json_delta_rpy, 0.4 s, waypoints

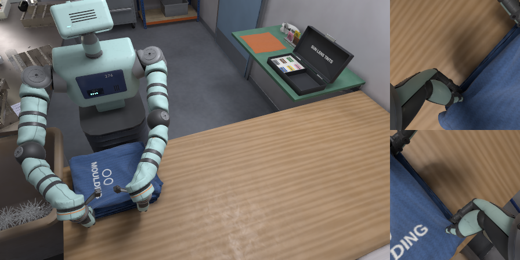R 538 -153 82, -75 -4 -66, 66 3 -75, 1, tips 13 28 105, 18 42 106, 2 42 106. L 548 39 82, -74 4 -67, -67 3 74, 0, tips 13 -33 105, 18 -42 106, 3 -40 106. Base. Camera 1014 66 985, -61 25 -75, 35 94 3

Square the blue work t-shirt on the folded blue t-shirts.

{"right": {"position": {"x": 2.2, "y": -0.4, "z": -0.2}, "rotation": {"roll": 0.1, "pitch": -0.9, "yaw": 0.0}, "grip": 0.00, "thumb": {"thumb_x": 6.0, "thumb_y": 40.7, "thumb_z": -23.9}, "index": {"index_x": -4.9, "index_y": -28.2, "index_z": -17.1}, "middle": {"middle_x": 2.8, "middle_y": -14.0, "middle_z": -8.8}}, "left": {"position": {"x": 1.0, "y": -0.4, "z": -0.1}, "rotation": {"roll": -0.2, "pitch": -0.4, "yaw": -0.6}, "thumb": {"thumb_x": 5.9, "thumb_y": -39.2, "thumb_z": -23.9}, "index": {"index_x": -4.2, "index_y": 26.4, "index_z": -16.1}, "middle": {"middle_x": 1.9, "middle_y": 13.9, "middle_z": -9.5}}, "base": {"forward": 0.2, "left": 0.0, "turn_left": 0.0}}
